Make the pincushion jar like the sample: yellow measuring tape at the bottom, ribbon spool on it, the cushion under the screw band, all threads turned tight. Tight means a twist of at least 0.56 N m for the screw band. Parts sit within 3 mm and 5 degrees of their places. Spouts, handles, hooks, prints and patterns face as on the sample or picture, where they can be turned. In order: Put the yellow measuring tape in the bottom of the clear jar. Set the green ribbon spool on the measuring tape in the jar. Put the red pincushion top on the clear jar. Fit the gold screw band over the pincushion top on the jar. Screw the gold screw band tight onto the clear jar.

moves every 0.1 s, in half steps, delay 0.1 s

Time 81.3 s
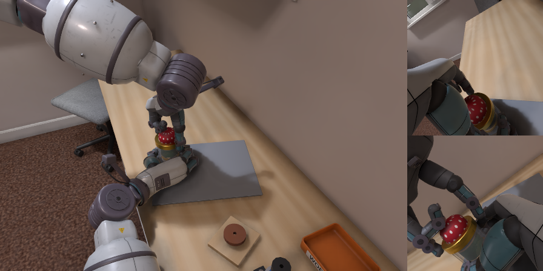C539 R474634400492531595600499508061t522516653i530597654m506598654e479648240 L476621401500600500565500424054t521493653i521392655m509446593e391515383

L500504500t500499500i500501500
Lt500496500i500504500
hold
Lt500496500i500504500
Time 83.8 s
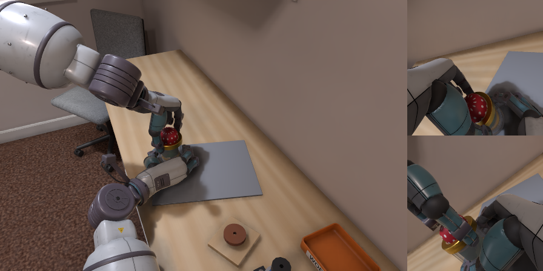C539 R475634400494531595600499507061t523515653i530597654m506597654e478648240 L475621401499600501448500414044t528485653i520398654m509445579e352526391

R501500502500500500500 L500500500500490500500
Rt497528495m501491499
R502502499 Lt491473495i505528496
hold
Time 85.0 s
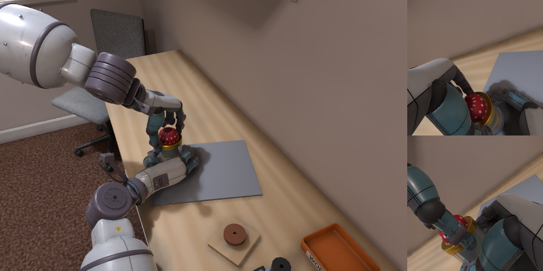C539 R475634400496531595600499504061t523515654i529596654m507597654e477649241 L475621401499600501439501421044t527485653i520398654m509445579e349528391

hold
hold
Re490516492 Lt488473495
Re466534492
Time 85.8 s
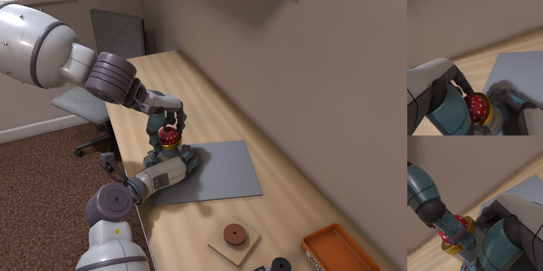C539 R475634400496532595600499505061t523515654i530596654m507597654e466657241 L476621401500600501439501421044t525485653i521398654m509445579e349528391

Re437536500
Re441530502
hold
hold
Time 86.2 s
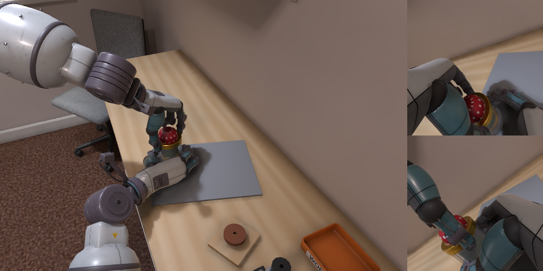C539 R475633400496531595600499505061t523515654i530596654m507597654e453664243 L476621401500600501439501421043t524485653i522398655m509445579e349528391

hold
L500500500500500500500
hold
hold
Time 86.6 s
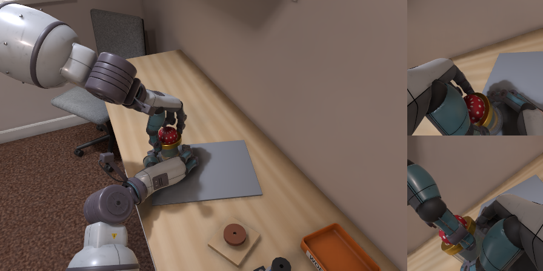C539 R475633400496531595600498505061t523515654i530596654m507597654e451665243 L476621401500600501440501420043t522485653i522398655m509445579e349528391

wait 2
R502502499t498516498i500492499m500496499e523494491 L498502504500500500500t496486499i503516499
R502500499t500501500i500499500m500499500e530490491 L496502505500496500500t499499500i500502500
Rt500499500i500501500m500501500e528492491 Lt500501500i500499500
hold
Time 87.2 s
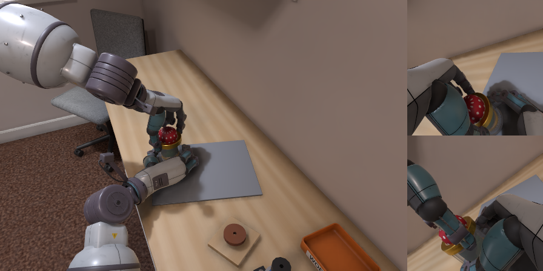C539 R475633400496531595600499505063t522514654i530596654m507597654e453664242 L476621401500600501442501418045t523486653i522398655m509445579e350527391

R500500500t500501500i500501500m500501500 Lt499500500i500499500
Rt499500500i500501500m500501500 L498502501t499500500i500499500
Rt500496500i500505500m500505500 Lt499504500i500496500
Rt499494499i500510500m500510500 L500498500t499509500i500492500m500501506
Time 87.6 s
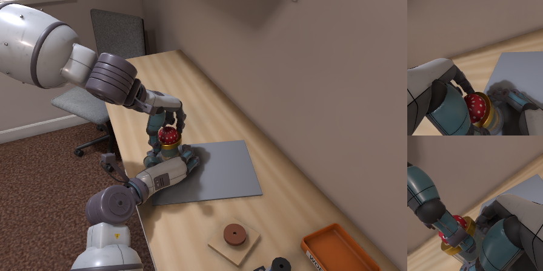C539 R475634400494531595600499506066t523512654i530598654m507599654e455664242 L475621402500600501442501419048t523488653i522395655m509445579e350527391

Rt499492499i500512500m499511500 L500482500500496500500t499512500i499489500m500502509
R501498497t499492499i500511500m499511500 L500460500500490500500m500502509
R500492478t499491500i500510500m499510500e526496482 L499434498500484500500i500496500m500500508
R501486456i500508500m500508500e555492463 L498418497500482500500
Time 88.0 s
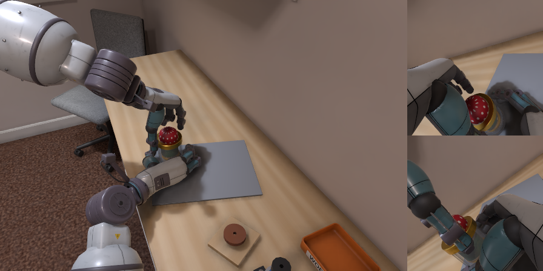C539 R475633400494531595600499507086t522505653i530611654m506610654e455664242 L475618402500600501444501417063t521499653i521384655m509447587e350526390

R505478433e581484445 L489412483499480503500i500501500m500499504
R505476422i500502500e597474436 L476418473499478503500
R506476413e606462428 L463436460501478502500
R506478409e583474424 L456456453500480500500
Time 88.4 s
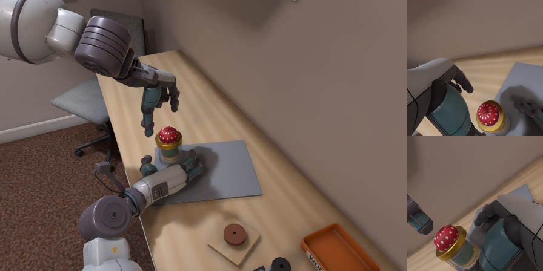C539 R475630388494531595600499506100t521498653i530618654m506618654e469661232 L473601399500600501457500410065t521500653i521384655m509446592e348518387

R508480402e554494420 L463474460500486500500
R509482399e533506417 L474486472499490503500
R510482401e526506417 L487496485
R510482408e523504424
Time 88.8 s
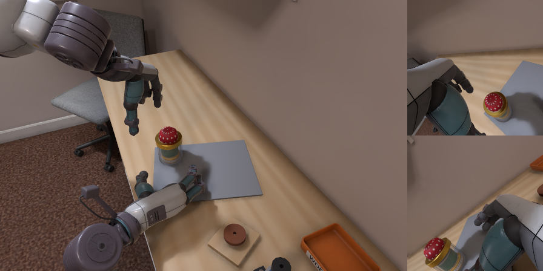C539 R477625368494531595600499506100t521498653i530618654m506618654e482658216 L465594391500600501467501406065t521500653i521385655m509446593e343516385

R508486429e517504440 L500502500
R504490453e511500459
R501494477
hold
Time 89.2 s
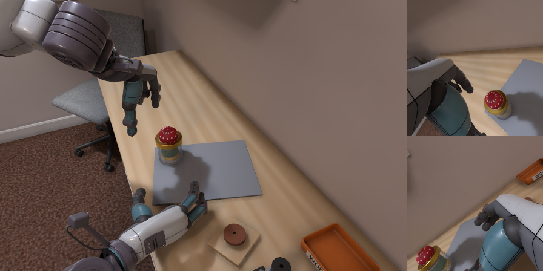C539 R478622353494531595600499507100t521498653i530618654m506618654e485659203 L465593391499600501467501405065t521500653i521385655m509446593e344515384

hold
hold
hold
hold
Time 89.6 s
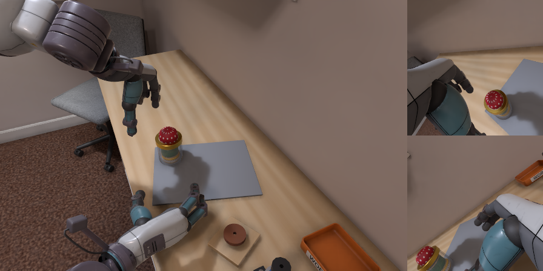C539 R478622352494531595600499507100t521498653i530618654m506618654e485659202 L465594391499600501467500405065t521500653i521385655m509446593e344515384

hold
hold
hold
hold
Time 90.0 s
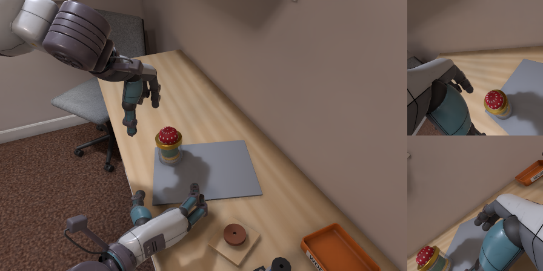C539 R478622352494531595600499507100t521498653i530618654m506618654e485659202 L465594391499600501467500405065t521500653i521385655m509446593e344515384

done
